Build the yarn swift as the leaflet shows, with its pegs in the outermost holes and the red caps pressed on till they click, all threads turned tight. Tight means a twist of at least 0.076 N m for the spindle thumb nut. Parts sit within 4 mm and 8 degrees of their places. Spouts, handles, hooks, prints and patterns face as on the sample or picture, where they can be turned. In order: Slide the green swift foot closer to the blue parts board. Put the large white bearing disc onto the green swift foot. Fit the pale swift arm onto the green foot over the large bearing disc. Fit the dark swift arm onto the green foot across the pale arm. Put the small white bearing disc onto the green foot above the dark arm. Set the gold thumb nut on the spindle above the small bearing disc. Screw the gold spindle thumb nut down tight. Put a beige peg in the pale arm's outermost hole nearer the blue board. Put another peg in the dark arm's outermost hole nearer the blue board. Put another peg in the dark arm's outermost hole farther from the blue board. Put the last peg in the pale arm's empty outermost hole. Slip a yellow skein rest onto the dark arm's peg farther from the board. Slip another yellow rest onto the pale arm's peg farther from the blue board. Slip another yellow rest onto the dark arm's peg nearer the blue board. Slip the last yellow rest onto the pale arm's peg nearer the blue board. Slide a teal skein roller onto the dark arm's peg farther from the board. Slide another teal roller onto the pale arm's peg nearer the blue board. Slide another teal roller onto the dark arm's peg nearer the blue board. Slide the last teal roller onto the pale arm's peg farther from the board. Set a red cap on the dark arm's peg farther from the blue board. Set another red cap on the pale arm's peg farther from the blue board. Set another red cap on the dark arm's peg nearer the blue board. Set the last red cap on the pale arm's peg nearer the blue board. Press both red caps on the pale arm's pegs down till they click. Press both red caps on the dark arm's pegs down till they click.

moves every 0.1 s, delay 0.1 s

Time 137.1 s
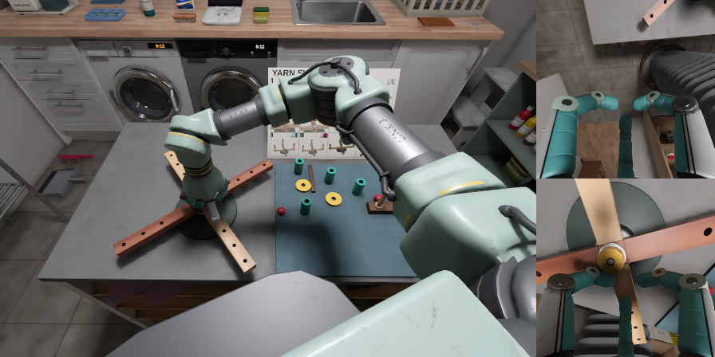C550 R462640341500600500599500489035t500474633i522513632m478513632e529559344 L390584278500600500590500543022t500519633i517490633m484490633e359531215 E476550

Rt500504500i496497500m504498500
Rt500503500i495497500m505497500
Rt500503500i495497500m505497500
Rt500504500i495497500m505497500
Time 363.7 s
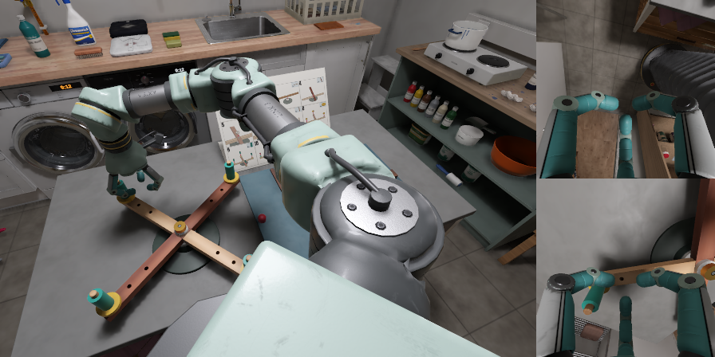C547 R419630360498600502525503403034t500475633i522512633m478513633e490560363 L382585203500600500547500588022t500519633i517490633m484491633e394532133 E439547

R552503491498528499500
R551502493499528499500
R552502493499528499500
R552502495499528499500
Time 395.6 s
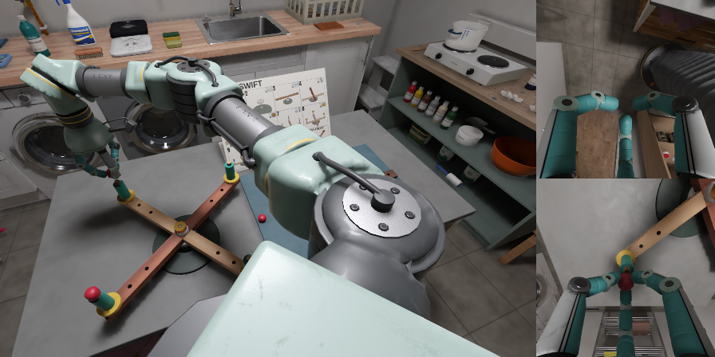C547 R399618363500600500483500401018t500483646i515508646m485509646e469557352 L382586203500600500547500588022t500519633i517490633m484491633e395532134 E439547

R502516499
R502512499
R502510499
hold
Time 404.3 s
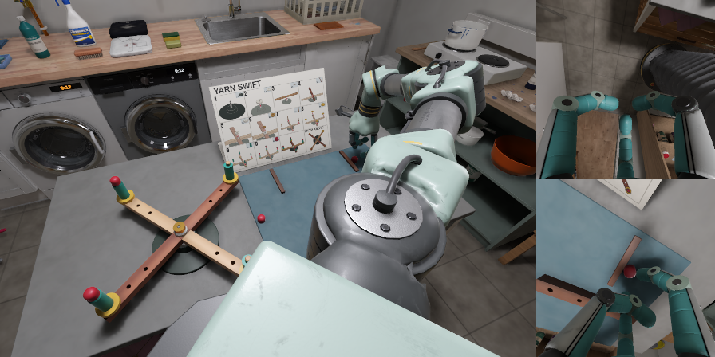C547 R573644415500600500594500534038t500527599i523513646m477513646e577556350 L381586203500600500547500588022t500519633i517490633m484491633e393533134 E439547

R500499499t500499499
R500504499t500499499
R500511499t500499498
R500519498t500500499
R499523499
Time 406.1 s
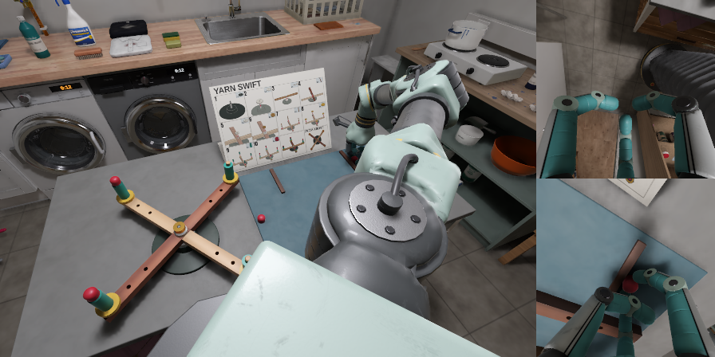C547 R572653415500600500594500534030t500528602i518510645m482509645e571559354 L381586203500600500547500588022t500519633i517490633m484491633e393533134 E439547

Rm508497496
hold
hold
R499498498m507499497
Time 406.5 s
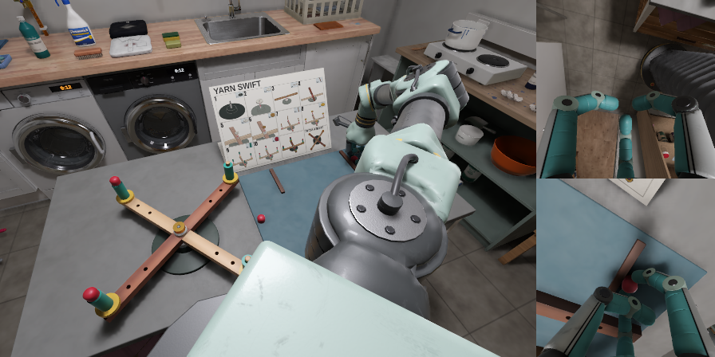C547 R572653415500600500594500534028t500528602i517509644m483508644e571559354 L381586203500600500547500588022t500519633i517490633m484491633e393533134 E439547

hold
hold
hold
R499493498
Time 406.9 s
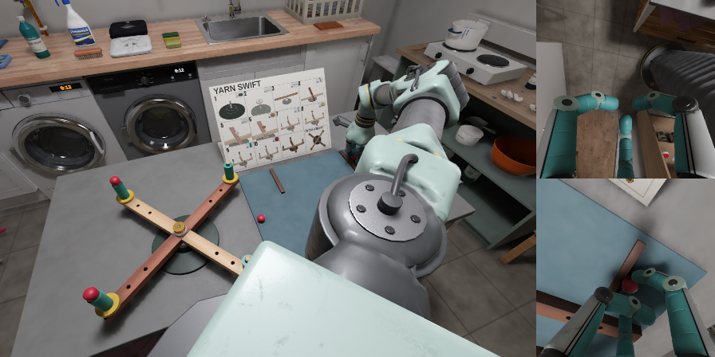C547 R572653415500600500594500534029t500528602i517509644m483509644e571559354 L381586203500600500547500588022t500519633i517490633m484491633e393533134 E439547

R498485497
R492472495
R484461493
R470456489
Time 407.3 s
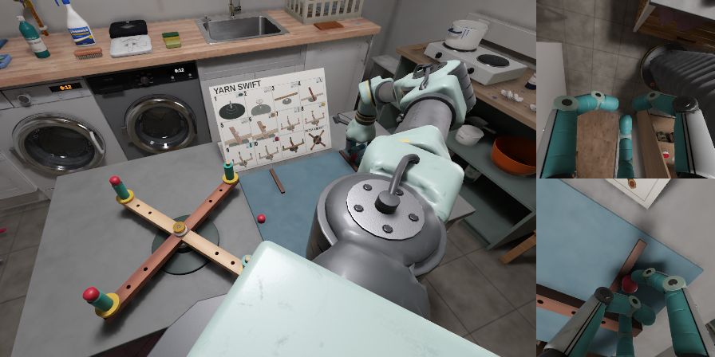C547 R571649414500600500594500534028t500528602i517508644m483509644e573558352 L381586203500600500547500588022t500519633i517490633m484491633e393533133 E439547

R457456485
R444463481
R436469478
R432475477
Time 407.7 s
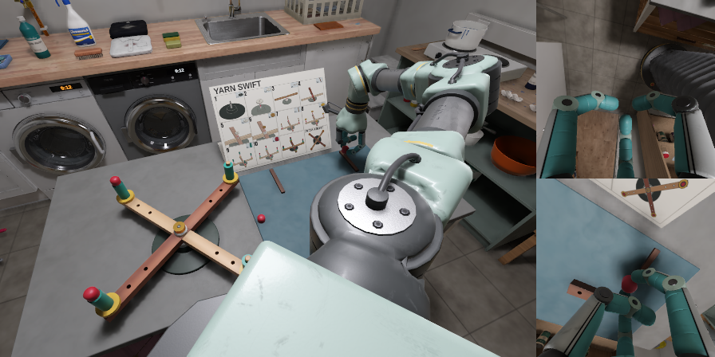C547 R558637410500600500594500534028t500528602i517508644m483508644e579553348 L381586203500600500547500588022t500519633i517490633m484491633e393533134 E439547

R431477476
R431479476500501500500e489500509
R431479475e485503512
R431479475e481505515
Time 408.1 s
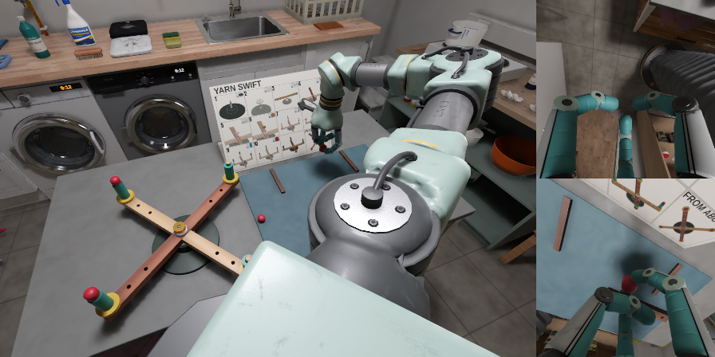C547 R538631403501600500594499533028t500528602i517508644m483508644e578551349 L381586203500600500547500588022t500519633i517490633m484491633e393532134 E439547

R431479475
R430479475
R430479476
R430479476
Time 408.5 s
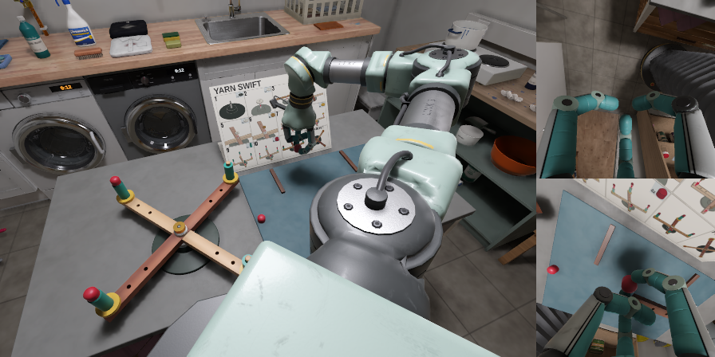C547 R514624395501600500594499533028t500528602i517508644m483508644e570552355 L381586203500600500547500588022t500519633i517490633m484491633e393532134 E439547

R431479476
R431479475
R431479475500501501500
R431479475
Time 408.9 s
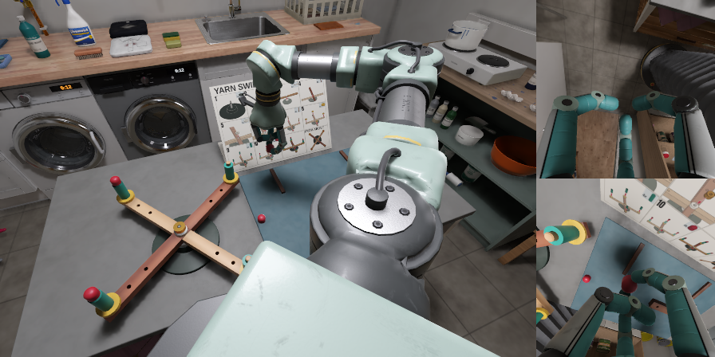C547 R496619389501600500594499533028t500528602i517508644m483508644e561553360 L381586203500600500547500588022t500519633i517490633m484491633e394532134 E439547

R433480476
R439484478
R448489481
R462497486
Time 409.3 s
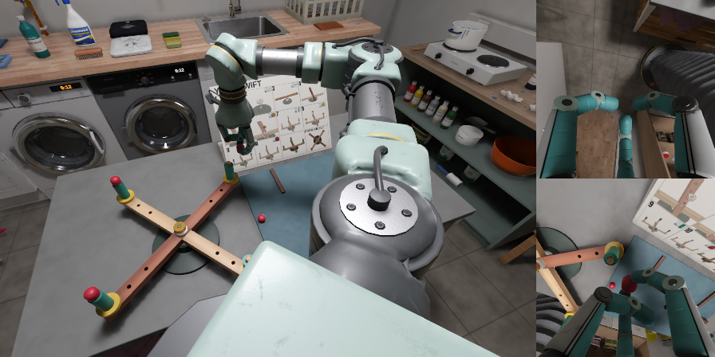C547 R476614383500600500595500532028t500528602i517508644m483508644e547554365 L381586203500600500547500588022t500519633i517490633m484491633e394532134 E439547

R476503491
R488504495
hold
hold
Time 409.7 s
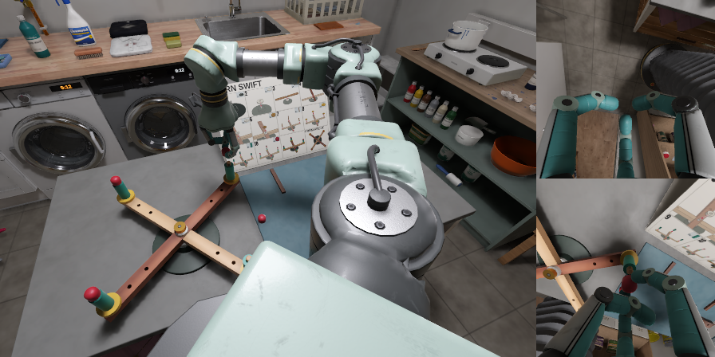C547 R468615380500600500595500532028t500528602i517508644m483508644e538555367 L382586203500600500547500588022t500519633i517490633m484491633e394532134 E439547

R501499499500500500500
hold
hold
hold
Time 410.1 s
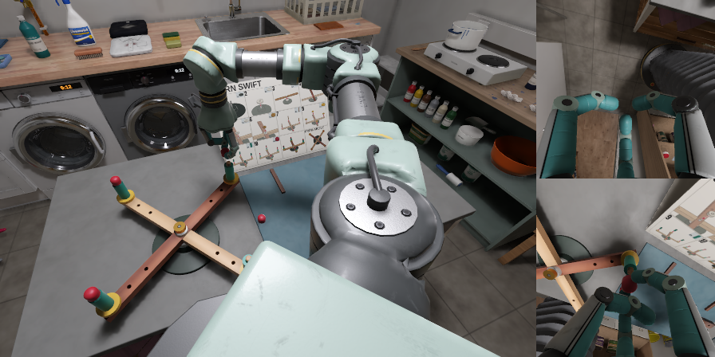C547 R468615380500600500595500532028t500528602i517508644m483508644e537555368 L381586203500600500547500588022t500519633i517490633m484491633e394532134 E439547

hold
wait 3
R502503500
R503509500
R504515501
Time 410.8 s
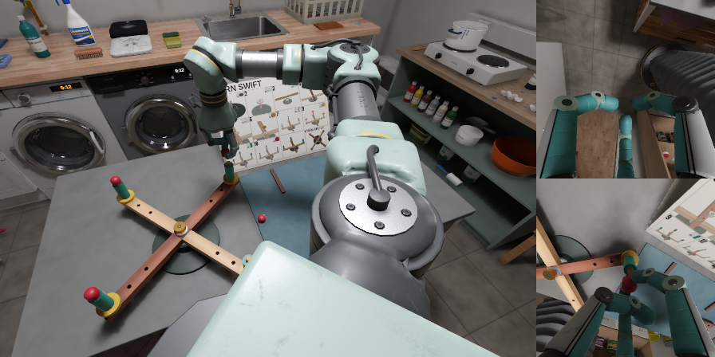C547 R468616380500600500595500532028t500528602i517508644m483508644e538556368 L381586203500600500547500588022t500519633i517490633m484491633e394532134 E439547

R504518501
R503518501
R502515500
R501513499
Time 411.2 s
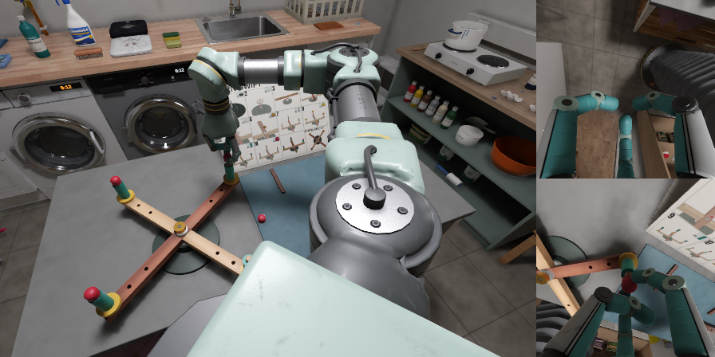C547 R469621381500600500595500532028t500528602i517508644m483508644e538557367 L381586203500600500547500588022t500519633i517490633m484491633e394532134 E439547

R501510499
hold
R501503499
hold
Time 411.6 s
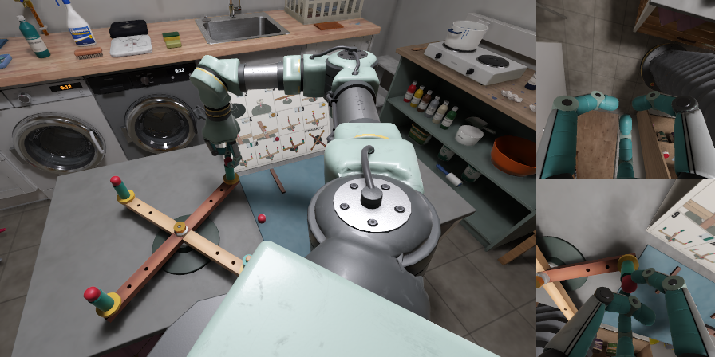C547 R469624381500600500595500532028t500528602i517508644m483508644e538558367 L381586203500600500547500588022t500519633i517490633m484491633e394532134 E439547

hold
hold
hold
Rt500500501i503502499m497502499
hold
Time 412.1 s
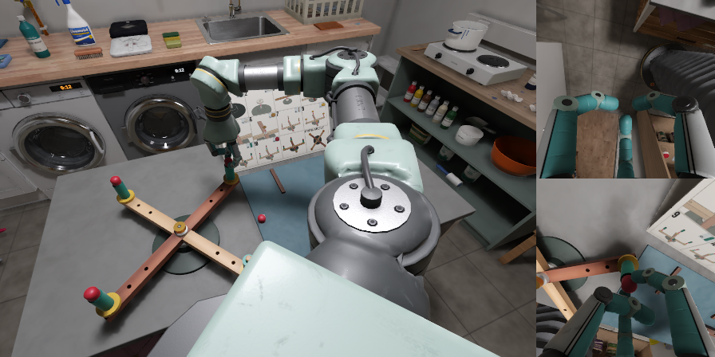C547 R469624381500600500595500532028t500528602i517508644m483508644e538558367 L381586203500600500547500588022t500519633i517490633m484491633e394532134 E439547

Ri503502499m497502499
Rt500500499i504502499m496502499
Rt500500499i505504502m495504502
Ri502503502m498502502
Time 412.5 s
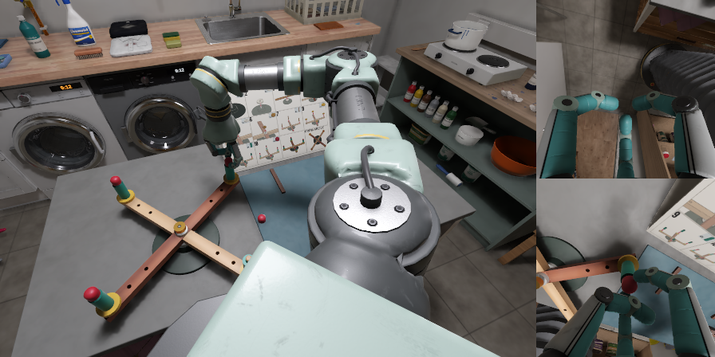C547 R469624381500600500595500532035t500528602i522510643m479511642e538558367 L381586203500600500547500588022t500519633i517490633m484491633e394532134 E439547

Rt500500501i499501502m501501502
Ri499500502
Ri500500501m501500501
Ri500501502m499501502
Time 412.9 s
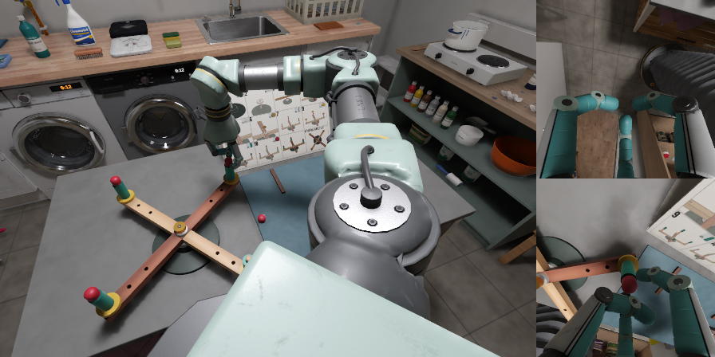C547 R469624381500600500595500532037t500528603i523512645m478512645e538558367 L381586203500600500547500588022t500519633i517490633m484491633e394532134 E439547

Rt500500499i500501501
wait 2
R501493499
R501485499t500500501
R500474499
R500466499
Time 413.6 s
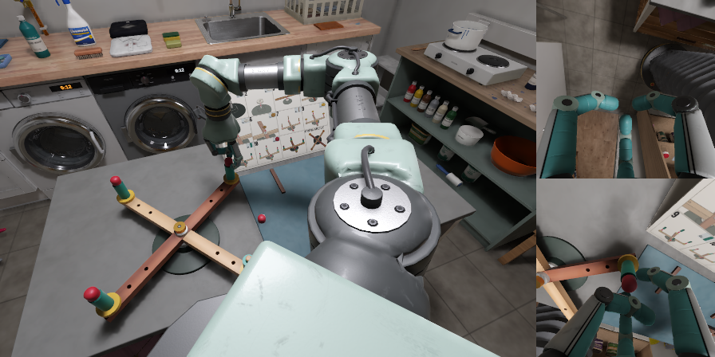C547 R469622381500600500595500532038t500528602i523513647m477513647e538557367 L381586203500600500547500588022t500519633i517490633m484491633e394532134 E439547

R500466499t500500499
R501472499t500500499
R501482499
Rt500500501
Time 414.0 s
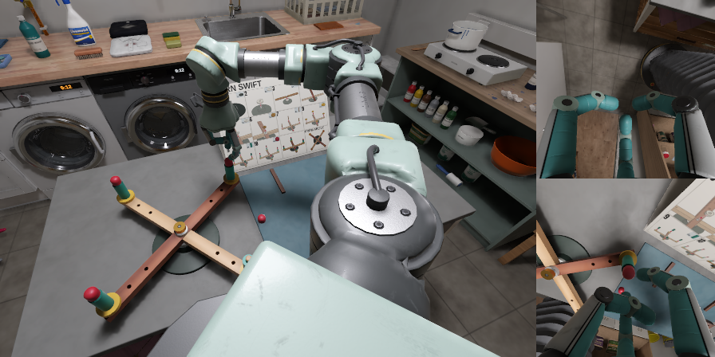C547 R469613381500600500595500532039t500528602i523513647m477513647e538555367 L381586203500600500547500588022t500519633i517490633m484491633e394532134 E439547

hold
hold
hold
Rt500500499 B500500496
B501501484
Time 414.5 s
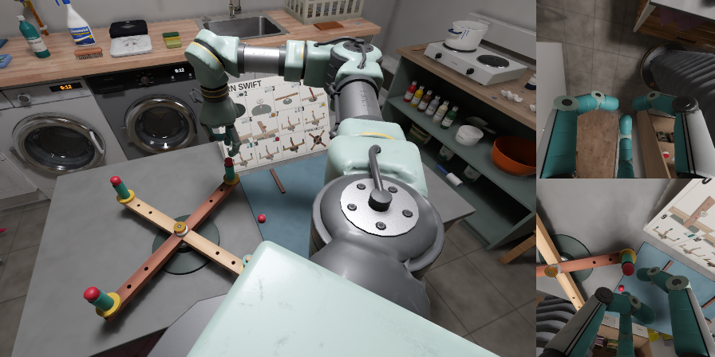C547 R469612381500600500595500532039t500528603i523513647m477513647e539555367 L381586203500600500547500588022t500519633i517490633m484491633e394532134 E439547

B502503466
B503505448
Rt500500501 B503506435
B503507428
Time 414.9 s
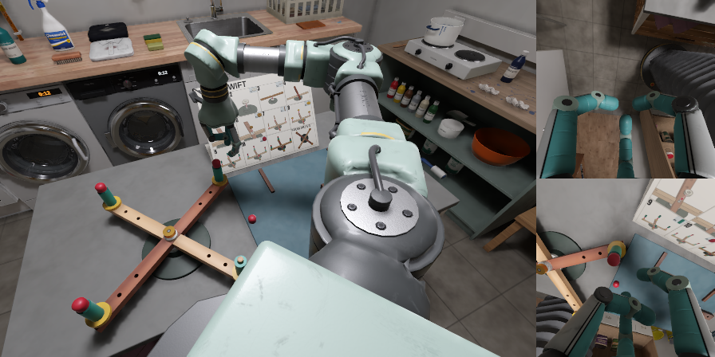C547 R469612381500600500595500532039t500528602i523513647m477513647e538555367 L381586203500600500547500588022t500519633i517490633m484491633e394533134 E439547

B503507428
Rt500500499 B504506433
Rt500500499 B503505443
B502503458
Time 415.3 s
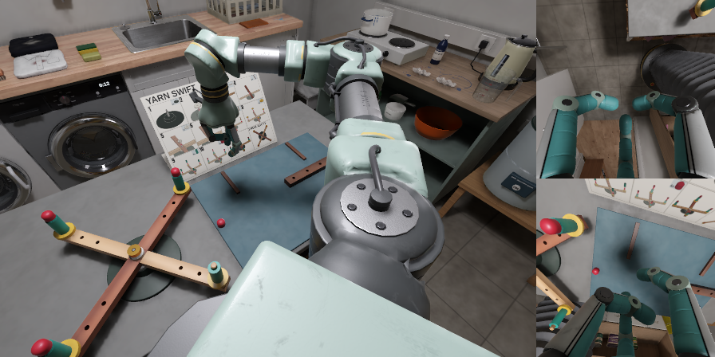C547 R469612381500600500595500532039t500528602i523513647m477513647e538555367 L382586203500600500547500588022t500519633i517490633m484491633e394532134 E439547

R500499499t500500501 B501502476
B501501487
B500502482
B500504465
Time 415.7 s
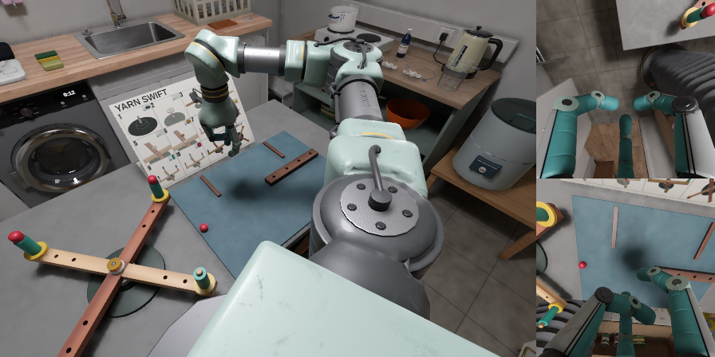C547 R469612381500600500595500532039t500528603i523513647m477513647e538555367 L382586203500600500547500588022t500519633i517490633m484491633e394532133 E439547

Rt500500499 B501506448
B502507435
B502507429
B501507428
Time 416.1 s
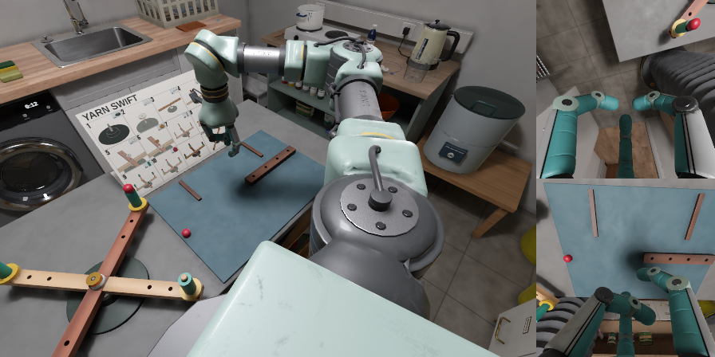C547 R469612381500600500595500532039t500528602i523513647m477513647e542555366 L381586203500600500547500588022t500519633i517490633m484491633e391533136 E439547

B501507434
B501506445
B501504460
B500502479
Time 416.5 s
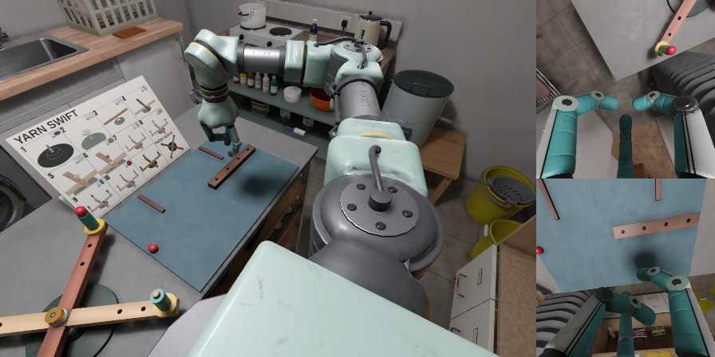C547 R469612381500600500595500532039t500528602i523513647m477513647e538555367 L382586203500600500547500588022t500519633i517490633m484491633e394532133 E439547

hold
Rt500500501
hold
hold
